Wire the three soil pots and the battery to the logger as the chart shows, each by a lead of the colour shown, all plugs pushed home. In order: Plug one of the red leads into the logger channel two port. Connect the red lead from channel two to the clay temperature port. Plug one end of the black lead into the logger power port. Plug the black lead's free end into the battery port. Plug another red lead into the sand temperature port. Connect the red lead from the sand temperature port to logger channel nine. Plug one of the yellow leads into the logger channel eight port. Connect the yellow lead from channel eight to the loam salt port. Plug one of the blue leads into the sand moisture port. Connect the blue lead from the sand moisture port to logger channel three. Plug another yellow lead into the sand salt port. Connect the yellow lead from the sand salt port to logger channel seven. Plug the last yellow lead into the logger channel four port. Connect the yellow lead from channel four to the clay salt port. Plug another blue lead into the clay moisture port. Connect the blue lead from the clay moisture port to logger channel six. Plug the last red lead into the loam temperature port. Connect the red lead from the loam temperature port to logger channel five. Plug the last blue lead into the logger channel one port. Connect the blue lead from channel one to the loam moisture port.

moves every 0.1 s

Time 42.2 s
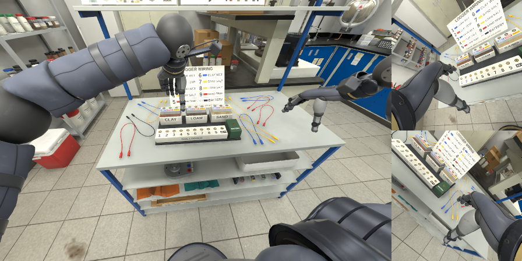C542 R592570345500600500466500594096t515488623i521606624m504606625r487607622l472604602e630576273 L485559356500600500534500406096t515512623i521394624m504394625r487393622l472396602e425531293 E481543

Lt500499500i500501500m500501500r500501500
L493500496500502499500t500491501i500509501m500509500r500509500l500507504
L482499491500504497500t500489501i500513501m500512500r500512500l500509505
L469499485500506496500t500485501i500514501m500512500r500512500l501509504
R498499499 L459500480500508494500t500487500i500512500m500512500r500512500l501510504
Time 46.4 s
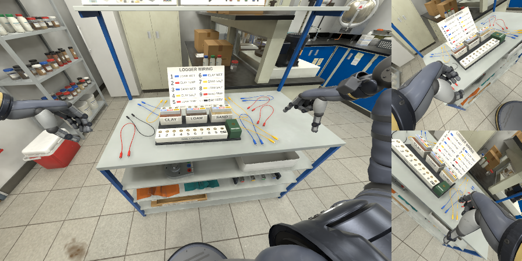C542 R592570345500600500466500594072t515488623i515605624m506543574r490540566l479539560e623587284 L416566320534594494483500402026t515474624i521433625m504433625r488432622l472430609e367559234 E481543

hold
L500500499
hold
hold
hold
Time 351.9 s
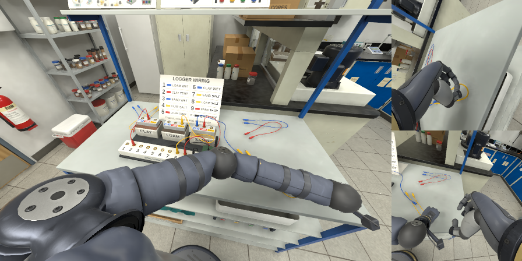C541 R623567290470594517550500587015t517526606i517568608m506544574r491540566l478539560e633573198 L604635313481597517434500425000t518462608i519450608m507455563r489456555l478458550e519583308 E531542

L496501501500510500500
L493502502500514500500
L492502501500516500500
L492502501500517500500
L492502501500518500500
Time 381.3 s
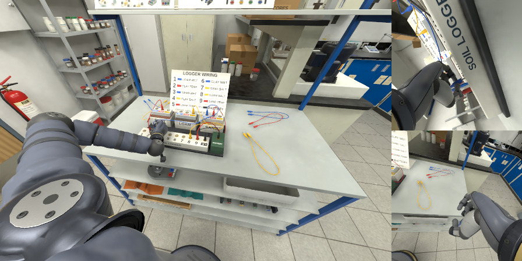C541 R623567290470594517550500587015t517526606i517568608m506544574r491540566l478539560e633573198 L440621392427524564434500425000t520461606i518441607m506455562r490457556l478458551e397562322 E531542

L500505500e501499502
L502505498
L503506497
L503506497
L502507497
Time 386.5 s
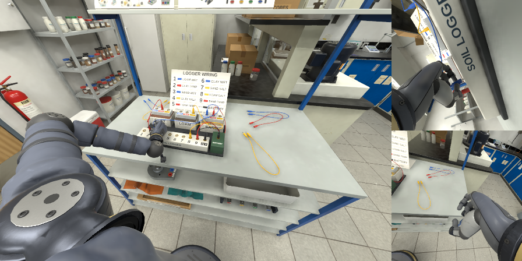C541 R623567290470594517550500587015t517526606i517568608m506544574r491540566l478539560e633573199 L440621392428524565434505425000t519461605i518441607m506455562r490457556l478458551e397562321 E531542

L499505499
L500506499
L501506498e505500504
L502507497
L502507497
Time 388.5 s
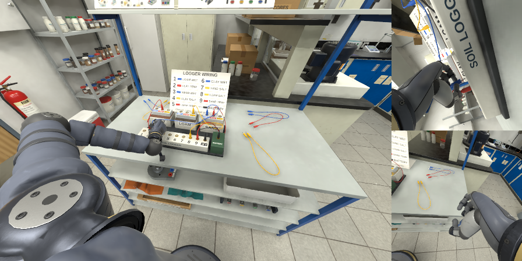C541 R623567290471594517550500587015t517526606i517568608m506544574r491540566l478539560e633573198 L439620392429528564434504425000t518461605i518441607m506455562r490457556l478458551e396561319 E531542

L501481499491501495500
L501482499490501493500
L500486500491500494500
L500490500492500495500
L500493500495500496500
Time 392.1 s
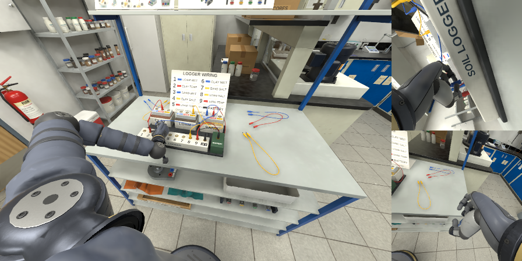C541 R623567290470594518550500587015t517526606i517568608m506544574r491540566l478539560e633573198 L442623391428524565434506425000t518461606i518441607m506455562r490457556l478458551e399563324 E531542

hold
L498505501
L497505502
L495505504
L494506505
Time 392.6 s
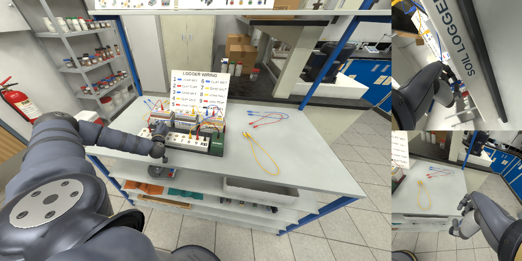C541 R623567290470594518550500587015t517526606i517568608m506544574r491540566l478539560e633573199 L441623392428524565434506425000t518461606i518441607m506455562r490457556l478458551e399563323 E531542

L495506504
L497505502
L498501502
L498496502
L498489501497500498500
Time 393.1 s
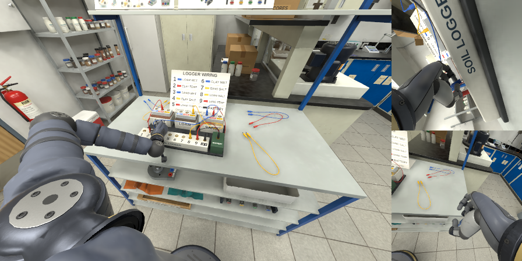C541 R623567290470594517550500587015t517526606i517568608m506544574r491540566l478539560e633573198 L440622393428524565434505425000t519461606i518441607m506455562r490457556l478458551e398562322 E531542

L499482500494500496500
L499481499492500494500
L500482499490500493500
L500485499491501494500
L500489500493501495500
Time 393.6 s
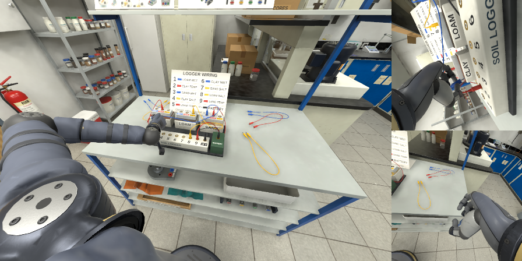C541 R623567290470594517550500587015t517526606i517568608m506544574r491540566l478539560e633573198 L440613392432541560434500425000t520461606i518441607m506455562r490457556l478458551e391557315 E531542

L500493500495500496500
L500495500497500498500
L500498500499500499500
hold
hold
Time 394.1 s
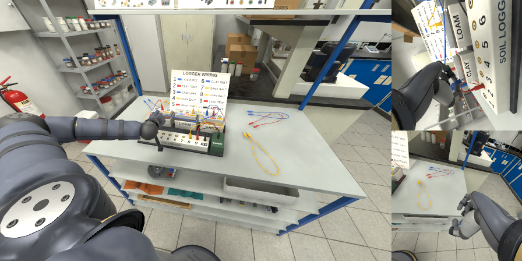C541 R623567290470594517550500587015t517526606i517568608m506544574r491540566l478539560e633573198 L440611392434547558434499425000t520461606i518441607m506455562r490457556l478458551e389557313 E531542

hold
L500505500503500503500
L500510500506500506500t502485491
L500514500508500509500
L500516501509500510500
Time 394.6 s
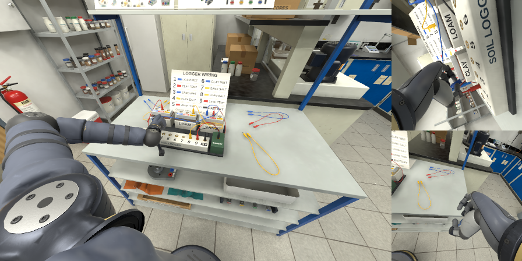C541 R623567290471594517550500587015t517526606i517568608m506544574r491540566l478539560e633573198 L440616392430534562434500425000t520461606i518441607m506455562r490457556l478458551e392558316 E531542

L500514501508500508500
L500510500506500506500
L500505499
L500502499501500501500
hold
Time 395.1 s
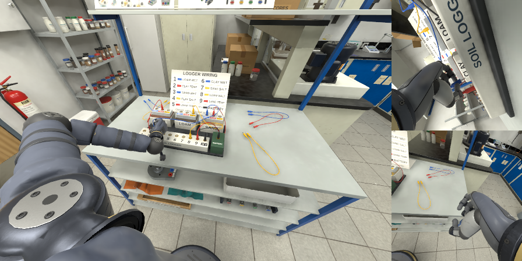C541 R623567290471594517550500587015t517526606i517568608m506544574r491540566l478539560e633573198 L440619393427524564434500425000t520461606i518441607m506455562r490457556l478458551e396561320 E531542

hold
hold
L500502500
L500505500
L500506500
L500505500
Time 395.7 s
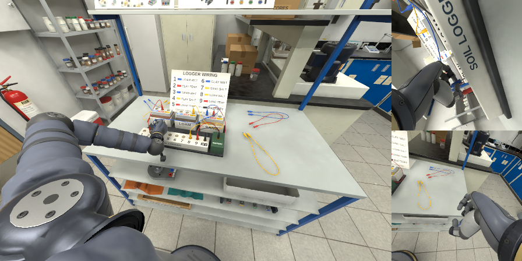C541 R623567290471594517550500587015t517526606i517568608m506544574r491540566l478539560e633573198 L440621393427524564434500425000t520461606i518441607m506455562r490457556l478458551e397562321 E531542

L500504500
L500503500
L500503500
L500503500t501485491
L501504499
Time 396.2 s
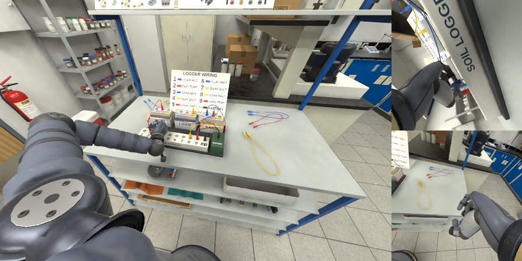C541 R623567290470594517550500587015t517526606i517568608m506544574r491540566l478539560e633573198 L440622393427524564434501425000t519461606i518441607m506455562r490457556l478458551e397562322 E531542

L502505497
L502505497
L502505498e504499504
L501505498
hold
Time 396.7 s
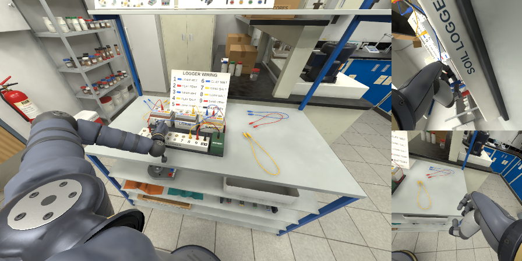C541 R623567290470594517550500587015t517526606i517568608m506544574r491540566l478539560e633573198 L441622392427524564434501425000t517461606i518441608m506455562r490457556l478458551e399562323 E531542

L499505499
hold
hold
L498505500
L496505501
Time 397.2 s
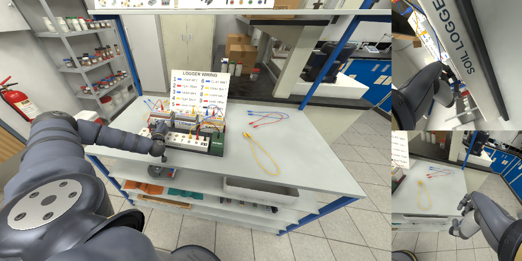C541 R623567290470594517550500587015t517526606i517568608m506544574r491540566l478539560e633573199 L441622393427524565434501425000t517461606i518441608m506455562r490457556l478458551e398562323 E531542

L494506503
L493506504
L495506503
L496505502
L497501501
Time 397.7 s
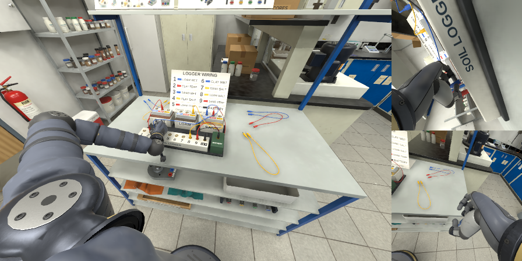C541 R623567290470594518550500587015t517526606i517568608m506544574r491540566l478539560e633573199 L439622394428524564434501425000t518461605i518441607m506455562r490457556l478458551e398562322 E531542

L498496501
L498489500498500498500
L500483499495500495500
L501481497493500493500
L501482497492500492500
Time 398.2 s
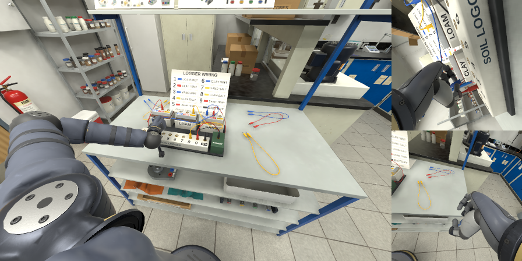C541 R623567290470594517550500587015t517526606i517568608m506544574r491540566l478539560e633573198 L440616393430536562434500425000t518461606i518441607m506455562r490457556l478458551e393559317 E531542

L501486498492500492500
L501489499494500493500
L501493499496500496500
L500496499498500498500
L500498500499500499500
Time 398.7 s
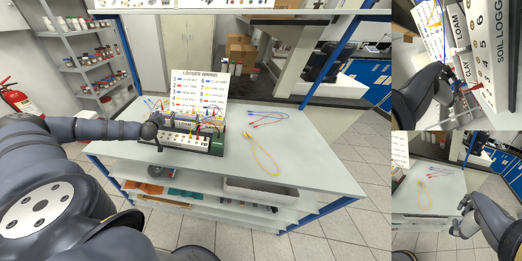C541 R623567290470594517550500587015t517526606i517568608m506544574r491540566l478539560e633573198 L440612392434547558434499425000t518461606i518441607m506455562r490457556l478458551e389557313 E531542

L500499500
hold
hold
L501505499503500502500
L501510498507500505500
L501514498510500507500
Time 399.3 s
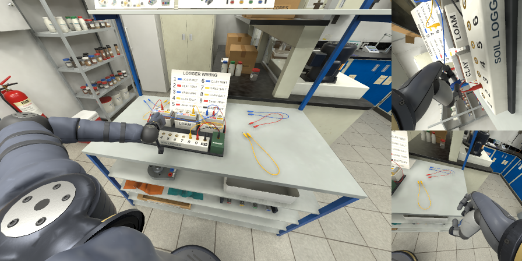C541 R623567290471594517550500587015t517526606i517568608m506544574r491540566l478539560e633573198 L440613392433544560434500425000t518461606i518441607m506455562r490457556l478458551e391557314 E531542

L501516498511500508500
L501514498509500507500
L501510498507499506500
L501506499
L500502500501500501500
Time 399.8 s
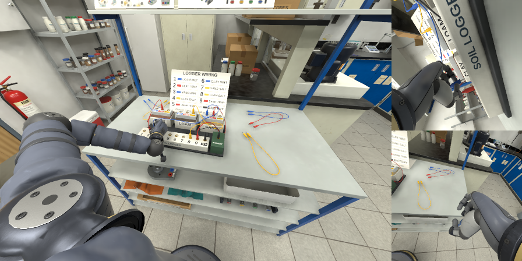C541 R623567290471594517550500587015t517526606i517568608m506544574r491540566l478539560e633573198 L441619391428525565434504425000t518461606i518441607m506455562r490457556l478458551e396561321 E531542

hold
hold
hold
L501503499
L501506499501500499500
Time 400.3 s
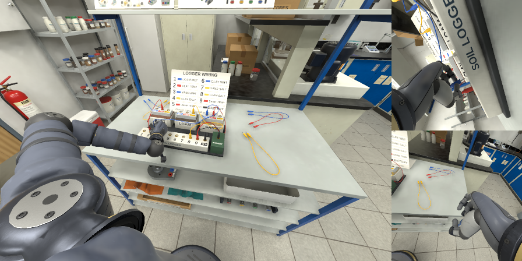C541 R623567290471594517550500587015t517526606i517568608m506544574r491540566l478539560e633573198 L441620391428524565434504425000t518461606i518441607m506455562r490457556l478458551e397561321 E531542

L500506500
L499505500
hold
L500503500
L501503500
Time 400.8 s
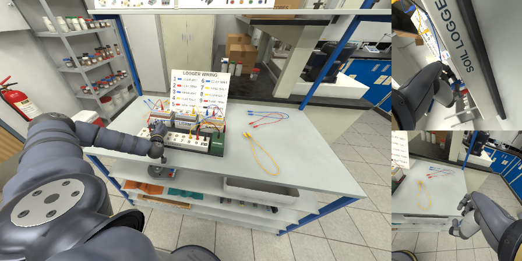C541 R623567290471594517550500587015t517526606i517568608m506544574r491540566l478539560e633573198 L441622391428524565434505425000t518461606i518441607m506455562r490457556l478458551e397562322 E531542

L501503499
L502504499
L503503498
L503503498e502498503
Le502497503
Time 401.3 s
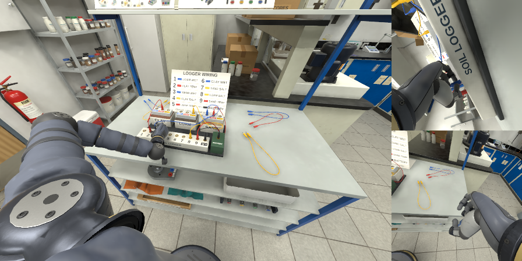C541 R623567290471594517550500587015t517526606i517568608m506544574r491540566l478539560e633573198 L441623390428524565434505425000t518461606i518441608m506455562r490457556l478458551e399562323 E531542

L501503499
hold
hold
L501504500
L501505500
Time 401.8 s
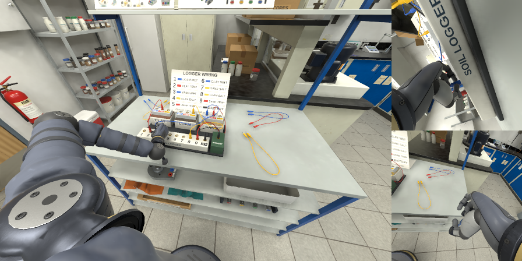C541 R623567290471594517550500587015t517526606i517568608m506544574r491540566l478539560e633573199 L442624390428524565434505425000t517461606i518441608m506455562r490457556l478458551e399562323 E531542

L501508500
L501510500
L500509500
L500509500
L499510500
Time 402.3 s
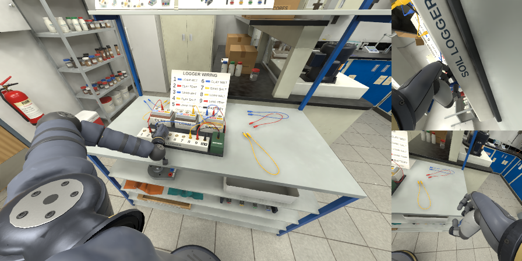C541 R623567290470594518550500587015t517526606i517568608m506544574r491540566l478539560e633573199 L441625391428524565434506425000t515461606i518441608m506455562r490457556l478458551e400563325 E531542

L498510500
L500509501t507485491
L501509501
L502509500
L503509498
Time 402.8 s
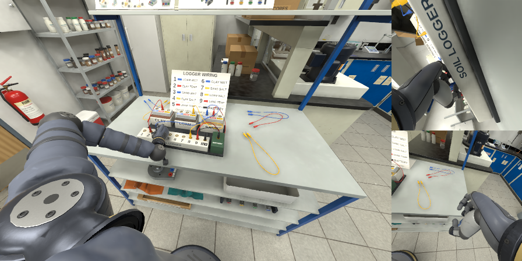C541 R623567290471594518550499587015t517526606i517568608m506544574r491540566l478539560e633573199 L442626391428524565434506425000t515461606i518441608m506455562r490457556l478458551e401564325 E531542

L502510497t504484490
L501510497
L501509498
L500509499
hold
